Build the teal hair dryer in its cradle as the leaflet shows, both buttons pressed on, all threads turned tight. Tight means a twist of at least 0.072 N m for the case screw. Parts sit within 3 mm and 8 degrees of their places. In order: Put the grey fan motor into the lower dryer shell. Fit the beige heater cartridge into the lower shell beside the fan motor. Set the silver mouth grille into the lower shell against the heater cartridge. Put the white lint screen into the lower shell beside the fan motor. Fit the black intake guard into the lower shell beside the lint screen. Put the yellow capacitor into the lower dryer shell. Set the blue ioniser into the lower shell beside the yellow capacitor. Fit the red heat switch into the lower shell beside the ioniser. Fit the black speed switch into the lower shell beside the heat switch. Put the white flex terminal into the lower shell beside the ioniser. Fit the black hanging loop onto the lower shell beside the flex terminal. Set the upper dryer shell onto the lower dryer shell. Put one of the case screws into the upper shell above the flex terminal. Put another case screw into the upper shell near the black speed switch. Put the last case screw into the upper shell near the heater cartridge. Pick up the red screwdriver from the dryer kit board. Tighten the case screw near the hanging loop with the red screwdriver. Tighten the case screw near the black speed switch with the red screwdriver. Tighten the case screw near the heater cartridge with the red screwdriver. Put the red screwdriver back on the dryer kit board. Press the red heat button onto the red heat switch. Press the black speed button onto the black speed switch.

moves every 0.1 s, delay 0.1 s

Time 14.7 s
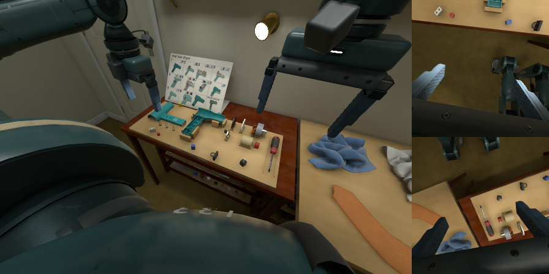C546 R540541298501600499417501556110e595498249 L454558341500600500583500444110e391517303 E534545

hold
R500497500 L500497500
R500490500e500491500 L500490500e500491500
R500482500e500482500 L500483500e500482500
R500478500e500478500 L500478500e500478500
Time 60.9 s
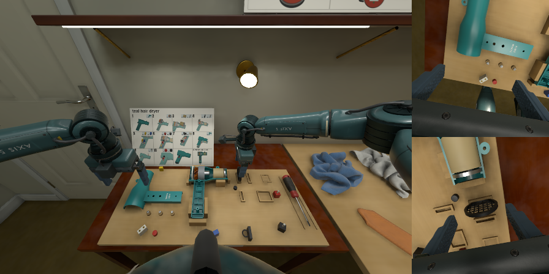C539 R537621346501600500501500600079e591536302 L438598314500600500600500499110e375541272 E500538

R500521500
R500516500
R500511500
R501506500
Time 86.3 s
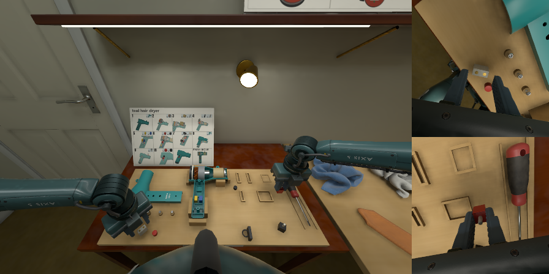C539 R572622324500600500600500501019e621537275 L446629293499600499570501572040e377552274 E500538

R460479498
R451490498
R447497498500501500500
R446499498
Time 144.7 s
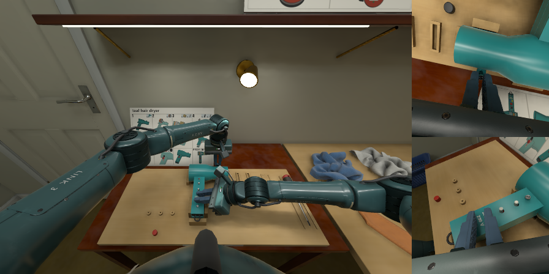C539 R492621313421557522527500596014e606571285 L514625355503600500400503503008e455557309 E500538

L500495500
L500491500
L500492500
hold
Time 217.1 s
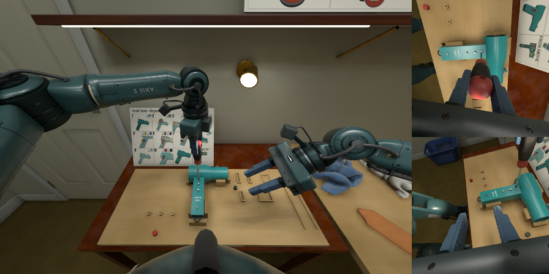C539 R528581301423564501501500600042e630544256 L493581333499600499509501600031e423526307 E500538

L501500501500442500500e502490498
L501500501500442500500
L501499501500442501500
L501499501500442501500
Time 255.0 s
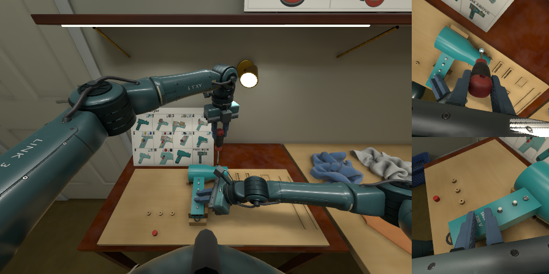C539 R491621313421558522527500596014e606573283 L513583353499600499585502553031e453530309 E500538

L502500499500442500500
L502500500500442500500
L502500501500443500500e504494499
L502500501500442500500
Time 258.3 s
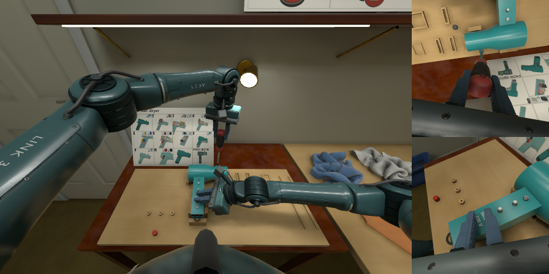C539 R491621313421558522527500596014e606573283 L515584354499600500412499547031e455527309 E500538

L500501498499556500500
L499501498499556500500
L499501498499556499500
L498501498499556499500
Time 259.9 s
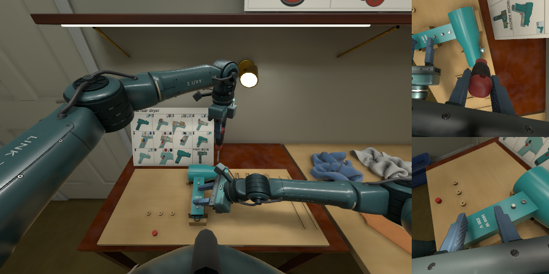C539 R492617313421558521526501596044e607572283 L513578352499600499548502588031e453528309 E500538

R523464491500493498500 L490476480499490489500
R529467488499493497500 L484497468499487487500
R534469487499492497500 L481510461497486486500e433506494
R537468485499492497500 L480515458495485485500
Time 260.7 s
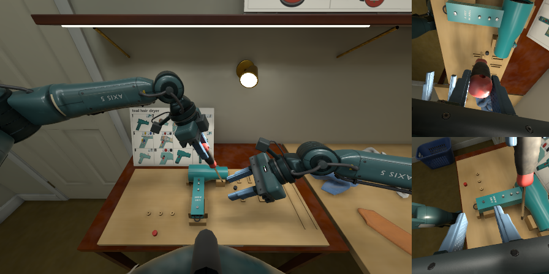C539 R517589302423564503504500600044e626546266 L498580321543590498506499600031e403533300 E500538

R489510498 L496523459491487485500
L511525461491488486500
L517522468494492491500
L515516479497497496500
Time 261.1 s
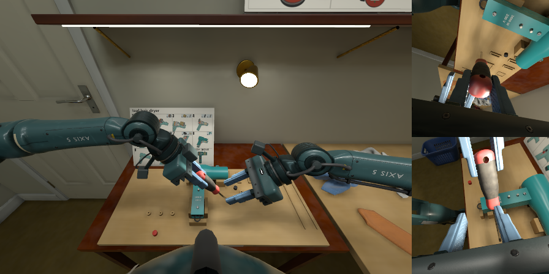C539 R515592301423564501501501600044e625547270 L500589306558581497490511599031e394541294 E500538

L509509489
R499500500 L504504496
hold
R500500500
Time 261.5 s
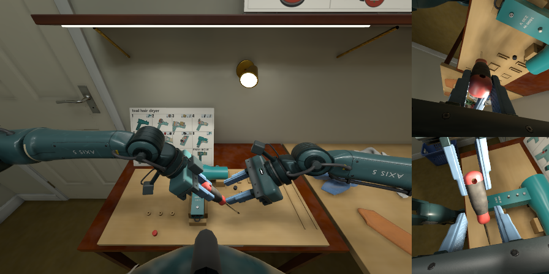C539 R514592301423564501501501600044e625547270 L503592302560580497489512599031e395544295 E500538

hold
R496503500
R491508500500499500500
R487512500
R485513500
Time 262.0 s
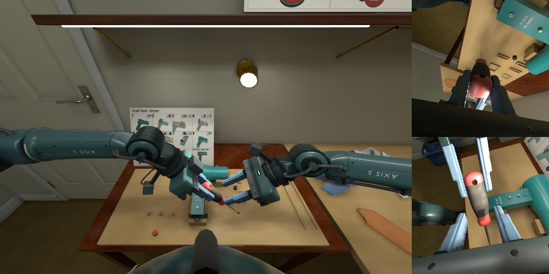C539 R513593301423564500501501600044e623548272 L503592302560580497489512599031e395544295 E500538

R487511499
R490508499
R495504500
hold
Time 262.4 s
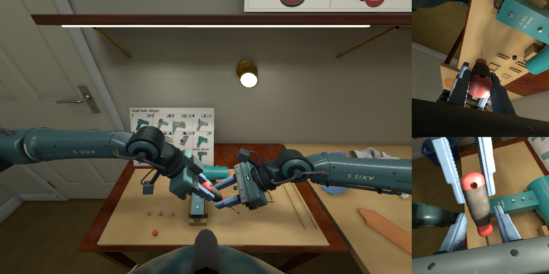C539 R507598301423564500501501600044e620551277 L503592302560580497489512599031e395544295 E500538

R500501500
hold
R500500500499500500460
R500500500499500500460
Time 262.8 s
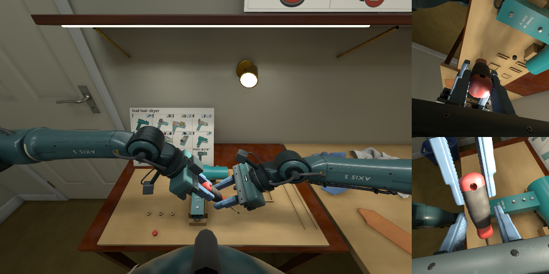C539 R507599301423564500501501600044e619551277 L503592302560580497489512599031e395544295 E500538

R500500500500500500460
hold
hold
hold
hold
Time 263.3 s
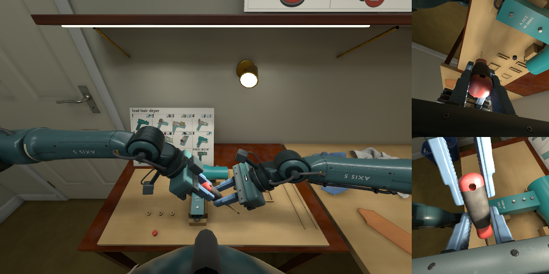C539 R507599301423564500501501600031e619551277 L503592302560580497489512599031e395544295 E500538

hold
L500500500500500500513
hold
hold
hold
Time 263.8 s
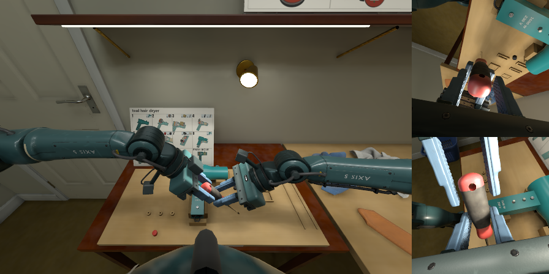C539 R507599301423564500501501600031e619551277 L503592302560580497489512599044e395544295 E500538

L498498500
L493491500
Re500500500 L487482500e488489490
L479472500e483483484
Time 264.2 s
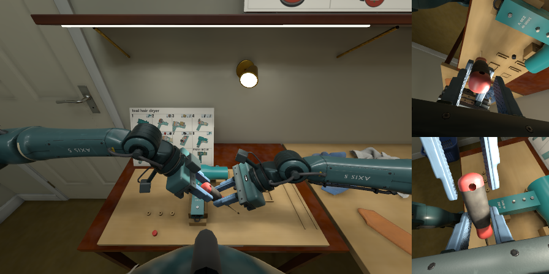C539 R507599301423564500501501600031e619551277 L501589302560580497489512599044e394543294 E500538

R503500501499501499500 L471468501500500502500
R511502504496504497500 L463472503500500508500
R521504508492507494500 L457484505500499514500
R533507512488511491500e510490487 L454502508500499516500
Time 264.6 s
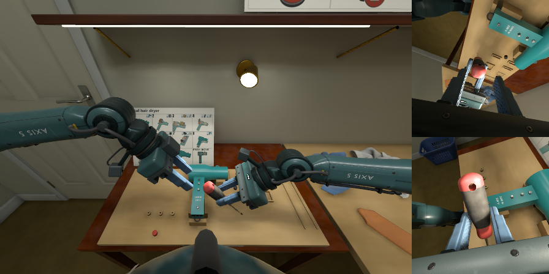C539 R510599302425567500505506600031e620550276 L487577303554584497488511599044e386536286 E500538

R542509515486515488500e511486485 L452516510500499516500
R547510516485518486500 L451523511500499516500
R549510517485519486500 L452526511500499516500
R549510517485519487500 L453526511500499516500
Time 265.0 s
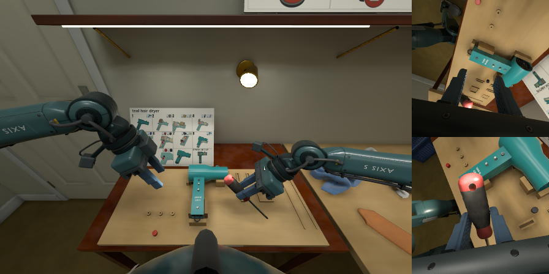C539 R529603308439579500531523592031e624546270 L466584307533595498484507598044e380535279 E500538

R549510517486520486500 L453525511500499516500
R549510517488521486500 L453524511500498516500
R549510517489522486500 L457522510501498515500e495501492
R549510517490522486500 L467517507501499512500
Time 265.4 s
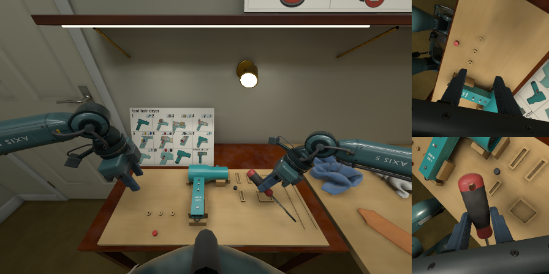C539 R550608316456590500562531572031e627544265 L446595312510600499481503598044e376537274 E500538

R549509517491522486500 L479510505500500508500
R550509518493523486500 L490505502
R549510517494524486500e500496502
R548512517495524486500e499497504
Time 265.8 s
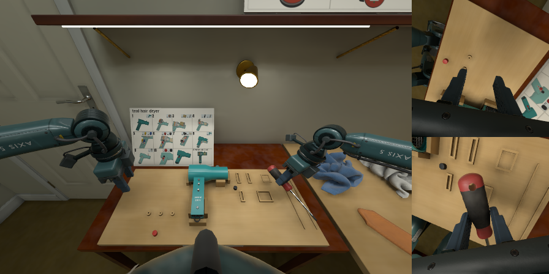C539 R572612323475597499588523542031e628543263 L438598314500600499481501598044e375538272 E500538

R545517516496523486500e497500507
R537528513497523486500e495503510
R527534509499521487500
R514533504500513492500
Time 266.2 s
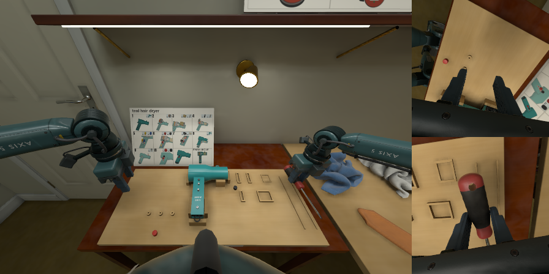C539 R590622329495600499600505507031e627543266 L438598314500600499481501598044e375538272 E500538

R503526501500505497500
R500518500
R500511500
R500505500500500500500
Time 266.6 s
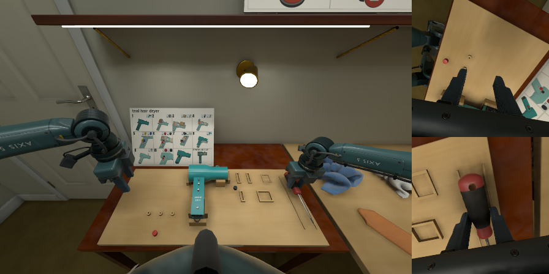C539 R592632330500600499600500499031e625546270 L438598314500600499481501598044e375538272 E500538

R499501500
hold
hold
R500505500
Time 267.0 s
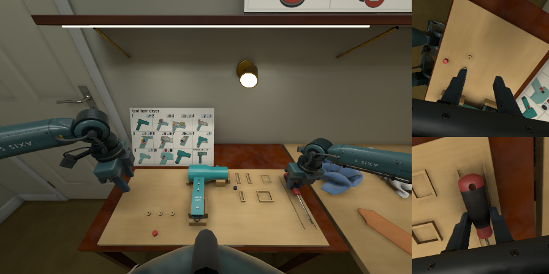C539 R592633330500600499600500498031e624546270 L438598314500600499481501598044e375538272 E500538

R501510500
R501511500
R500509500
hold
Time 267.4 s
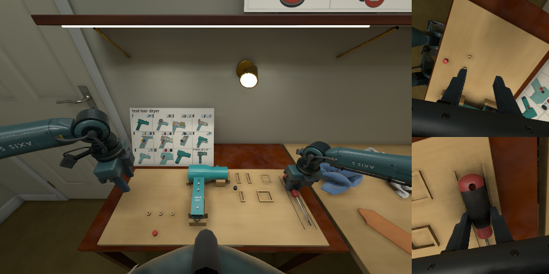C539 R592637330500600499600500499031e624548271 L438598314500600499481501598044e375538272 E500538

hold
R500501500500501500510 L504507495500501500484
R500501500500500500507 L510516488500503500500
L516526481500505500500
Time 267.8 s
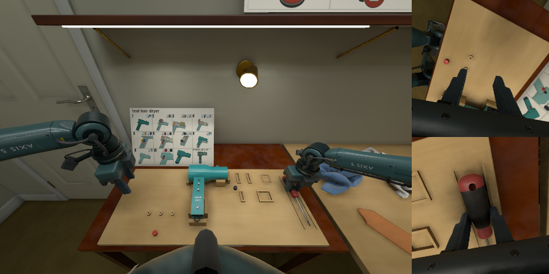C539 R592637330501600499600499498036e624548271 L439601312500600499482501598039e375538272 E500538

R499499500 L521532475500507501500
R499493500 L524536472500507501500
R499485500 L524537471500507500500e512514517
R493475500500499500500 L523537472500507500500
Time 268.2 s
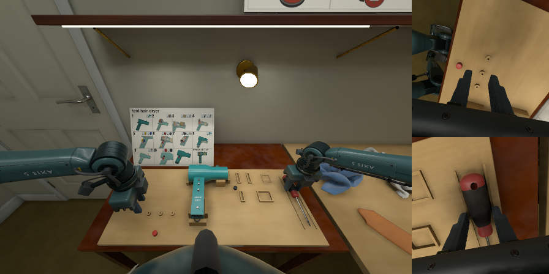C539 R592635330501600499600499499038e624548271 L448615301499600499492501600028e378543277 E500538

R484469500500497500500 L521534475500507500500
R470473502500494500500 L514528482500505500500
R457480503500492500500e489491519 L508521491500503500500
R451484503500492500500e484491525 L503516497
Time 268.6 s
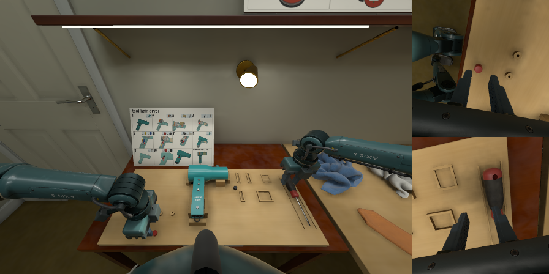C539 R580623330500600500600500507038e622543274 L456630291499600500501500600028e385552285 E500538

R450486502499492500500 L500512499
R450486502499492500500 L500506500
R451487502500492501500
R456490502500493501500 L500500500
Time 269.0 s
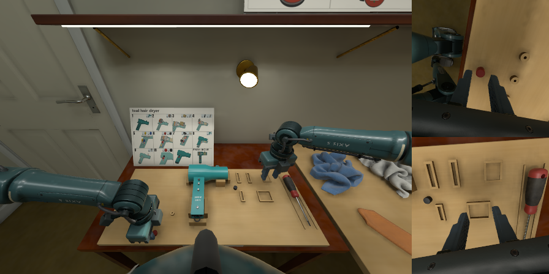C539 R561617331501600499598499517038e616541283 L457633291499600500502500600028e386554285 E500538

R463495502500494500500
R478503502500496500500
R492508501
R499506500
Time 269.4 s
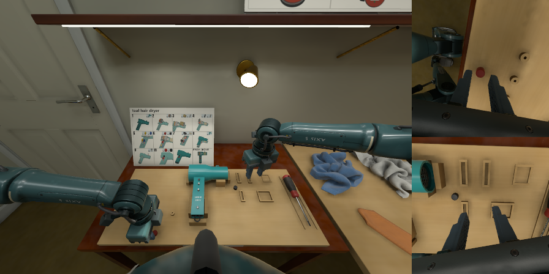C539 R548616332501600499597499525038e607541291 L457633291499600500502501600028e386554285 E500538

R500502500
hold
hold
R500500500500500500490 L499507500
L499514500
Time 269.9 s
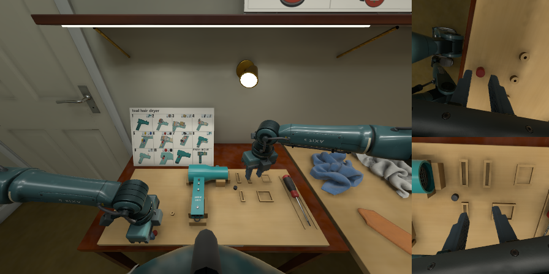C539 R547617332500600499597500525038e607542291 L456633291499600500502500600028e386554285 E500538

L500514500
L500510500
L500506500
hold
